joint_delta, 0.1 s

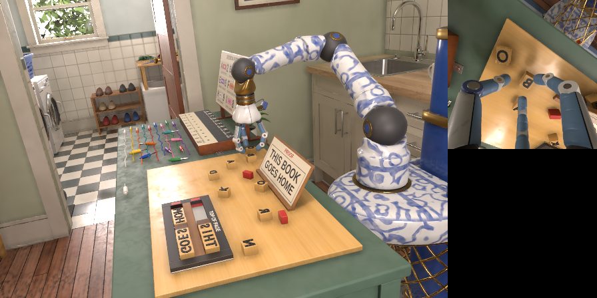R joints 93 54 93 111 -58 83 -78, 375 -230 62, 0 -6 -100, -6 100 -5, 46, tips 0 -31 146, 26 15 147, -27 16 147. Torso joints 413. Base. Camera 645 862 480, -16 -92 -35, -97 21 -11

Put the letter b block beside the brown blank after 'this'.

R500508486508487487501501t500500500i500500500m499500500 B500500500
